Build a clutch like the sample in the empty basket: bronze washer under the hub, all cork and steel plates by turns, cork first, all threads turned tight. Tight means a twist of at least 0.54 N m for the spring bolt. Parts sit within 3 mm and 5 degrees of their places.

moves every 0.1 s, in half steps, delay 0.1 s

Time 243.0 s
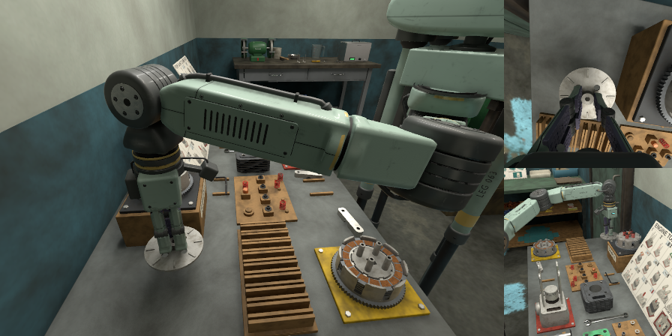C531 R468580327499600499474501597020e557534311

R622488498502506496500e604494453
R622486498502506496500e604494461
R619488498502506499500e606500467
R618490496502506499500e607502474
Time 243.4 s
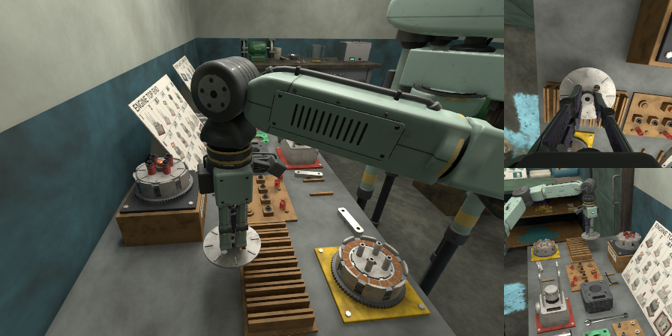C531 R494578326499600499478500598020e580532301

R621492496502506499500e608506481
R622492495500508497500e616498490
R620494495500508497500e620478505
R621494496503506497500e624486512
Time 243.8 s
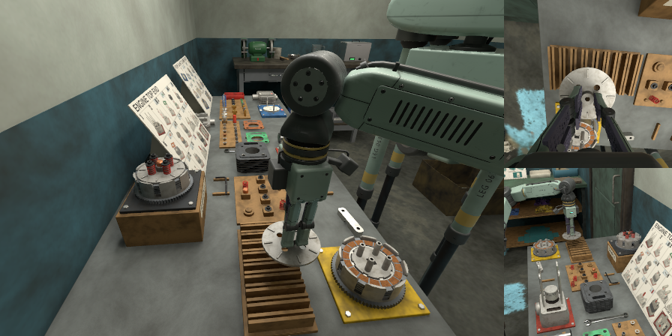C531 R520576326499600499483501599020e605532297

R621492496503506497500e625502517
R611494494502506499500e616500527
R597498496500506497500e608486537
R567512498e573498527
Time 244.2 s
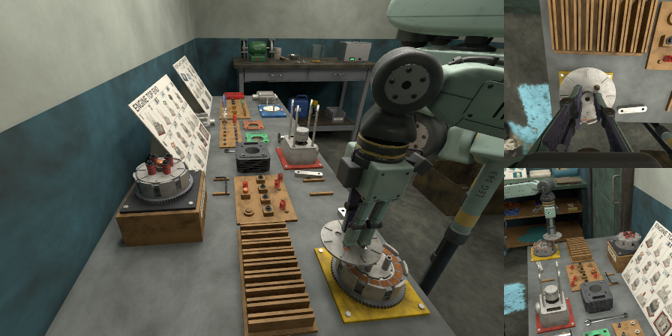C531 R546575325499600500488500599020e632531301

R537528497502502499500e543516513
R514524498
R503510500500502500490
R500500500
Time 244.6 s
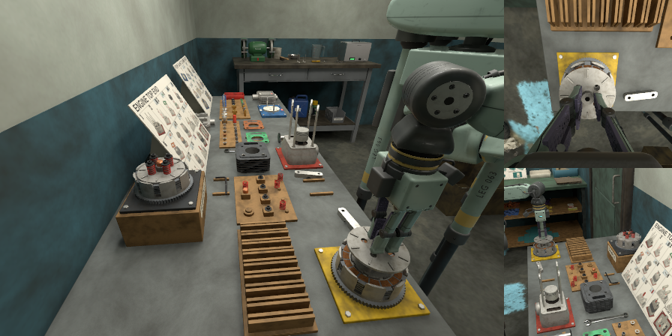C531 R556579325500600500490500599020e643532305

hold
hold
hold
R500512500500496500500
R497524500500492500500
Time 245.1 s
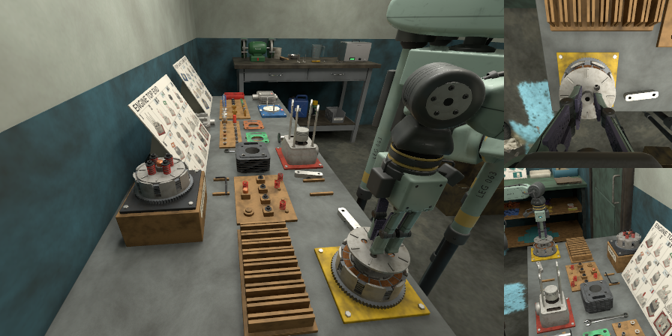C531 R556579325500600500490500599020e643532305

R497518500
hold
R500500500
hold
R500500500500500500510
